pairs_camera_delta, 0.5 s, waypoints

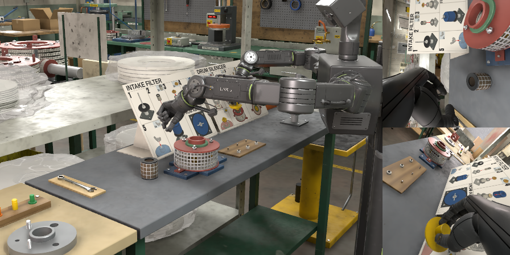R 195 -111 2125, 0 96 28, -72 20 -67, 14, tips 13 25 104, 19 51 105, 5 53 105, -9 36 47, -18 35 43. L -85 9 1515, -55 83 5, 32 26 -91, 11, tips 15 -23 90, 15 -56 92, 6 -37 62, -8 -34 56, -18 -33 50. Base. Camera 614, 1 -96 -28

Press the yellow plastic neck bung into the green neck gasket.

R: position x=-116 y=+35 z=-189 rotation rx=-0.2 ry=-4.0 rz=-0.7 grip=-14 thumb thumb_x=+0 thumb_y=+17 thumb_z=-6 index index_x=-1 index_y=-8 index_z=-2 middle middle_x=+0 middle_y=-9 middle_z=-4 ring ring_x=+0 ring_y=+0 ring_z=+0 little little_x=+0 little_y=+0 little_z=+0 | L: position x=+0 y=+0 z=+0 rotation rx=+0.1 ry=+0.0 rz=+0.0 grip=+1 thumb thumb_x=+0 thumb_y=+0 thumb_z=+0 index index_x=-1 index_y=-1 index_z=+0 middle middle_x=+0 middle_y=+0 middle_z=+0 ring ring_x=+0 ring_y=+0 ring_z=-1 little little_x=+0 little_y=+0 little_z=+0 | base forward=+0 left=+0 turn_left=+0.0
